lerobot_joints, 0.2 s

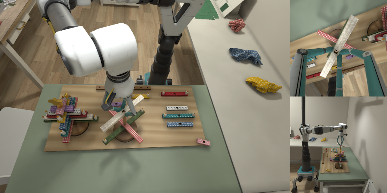R joints 113 53 -102 82 -79 94 -11, 586 -295 241, 2 1 -100, -77 -63 -2, 11, tips 0 -22 198, 6 5 196, -3 5 196. Torso joints 329. Base. Camera 823 -270 740, -51 11 -85, 6 99 9
{"j1.pos": 112.6, "j2.pos": 52.9, "j3.pos": -102.0, "j4.pos": 81.9, "j5.pos": -79.5, "j6.pos": 93.9, "j7.pos": -11.1, "grip.pos": 6, "thumb_x.pos": 0.0, "thumb_y.pos": -21.8, "thumb_z.pos": 198.3, "index_x.pos": 5.5, "index_y.pos": 4.8, "index_z.pos": 196.2, "middle_x.pos": -3.1, "middle_y.pos": 5.1, "middle_z.pos": 196.4, "t1.pos": 329.2, "forward.pos": 0.0, "left.pos": 0.0, "turn_left.pos": 0.0}

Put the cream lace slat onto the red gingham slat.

{"j1.pos": 111.9, "j2.pos": 53.4, "j3.pos": -102.4, "j4.pos": 83.6, "j5.pos": -80.7, "j6.pos": 92.5, "j7.pos": -8.5, "grip.pos": 17, "thumb_x.pos": 0.0, "thumb_y.pos": 16.6, "thumb_z.pos": 182.8, "index_x.pos": -4.7, "index_y.pos": -22.2, "index_z.pos": 186.0, "middle_x.pos": 7.8, "middle_y.pos": -24.0, "middle_z.pos": 184.4, "t1.pos": 329.1, "forward.pos": 0.0, "left.pos": 0.0, "turn_left.pos": 0.0}
